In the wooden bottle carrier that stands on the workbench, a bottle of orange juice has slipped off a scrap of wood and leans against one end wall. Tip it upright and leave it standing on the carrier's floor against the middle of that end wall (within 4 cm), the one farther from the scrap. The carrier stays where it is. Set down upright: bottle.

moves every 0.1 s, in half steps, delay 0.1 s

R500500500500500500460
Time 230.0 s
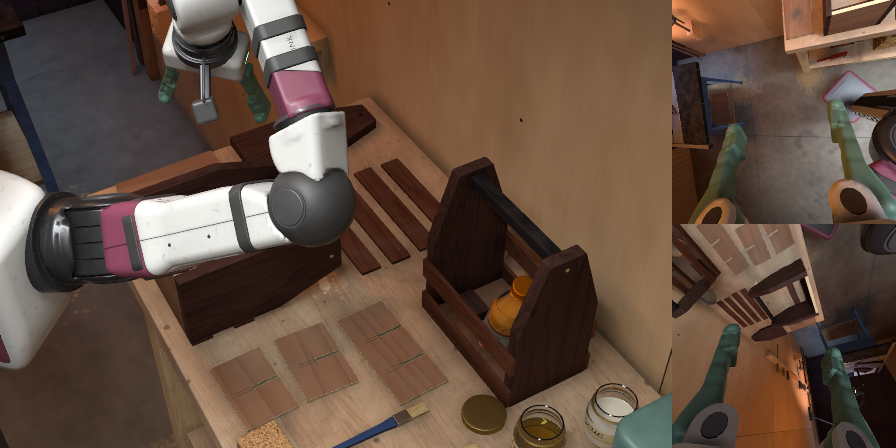C543 R459676498493591540403485518100e490666440 L322676540522590537562517423100e267664503

R511506509500498496460
R528514522501494490460
R549526538497488482500
R569538549496484476460
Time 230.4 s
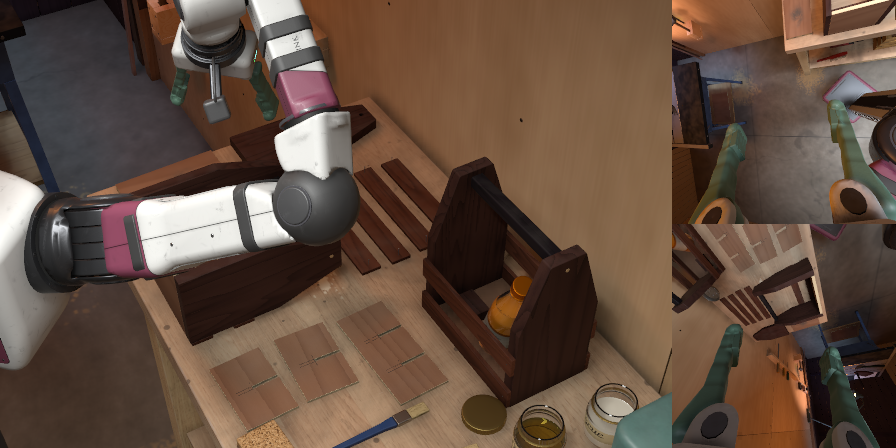C543 R463678501497592540401490514092e491667442 L322676540523590538561517423100e267664503

R579544550496484472460
R583548544494482469463
R581552538490482471500e518528525
R580554532488482471500e506510504
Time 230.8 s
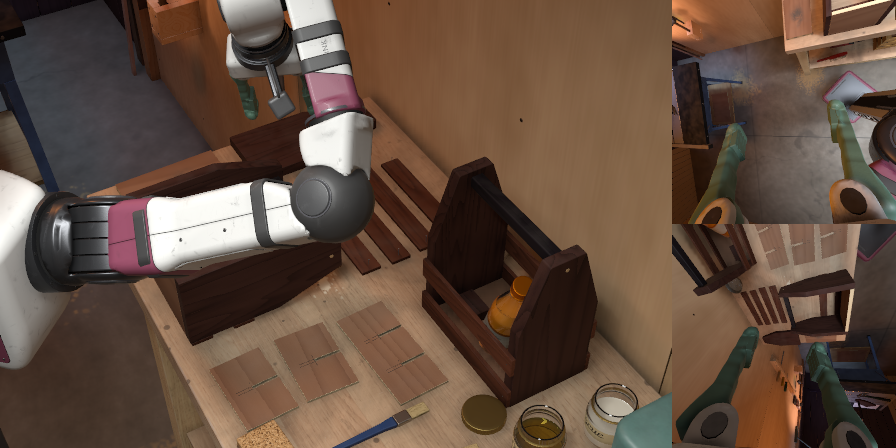C543 R480689511510593535401511501057e495671447 L322676540523590537561517423100e267664503

R580554524486482471500e496498494
R577554514484482471500e495494492
R574554507482484473500e491490491
R574556503480484474500e484476493
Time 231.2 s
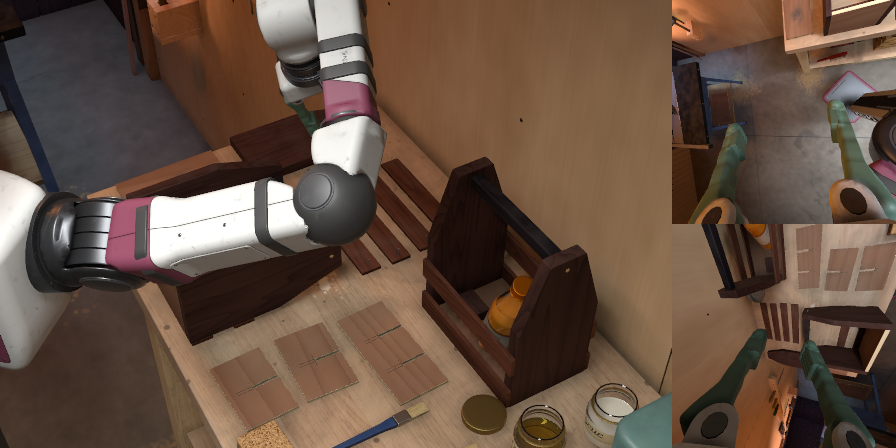C543 R498701516525593527406530485043e495672447 L322676540522590537561517423100e267664502

R572554499478482476500e480464497
R569554495478482478500
R565552489476484478500
R563550485475484480500
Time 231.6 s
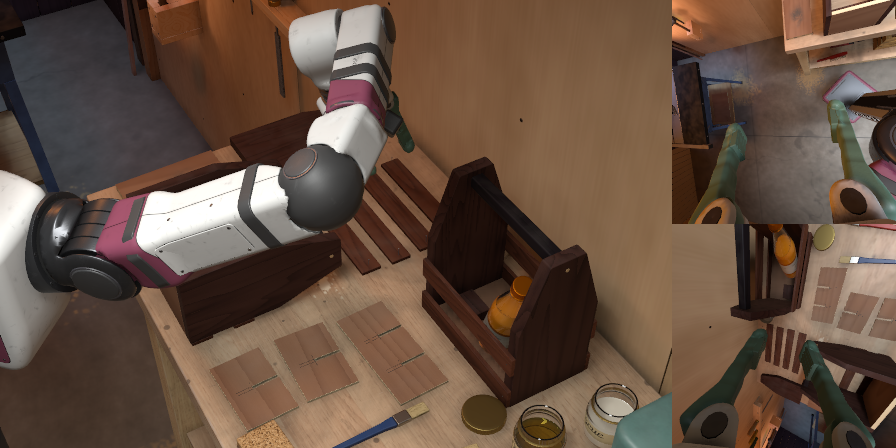C543 R513713515538591515415541467043e492666447 L322676540522590537561517423100e267664503

R560550480473482482500
R558548476473484482500
R556546474473484484500
R552546470471484486500
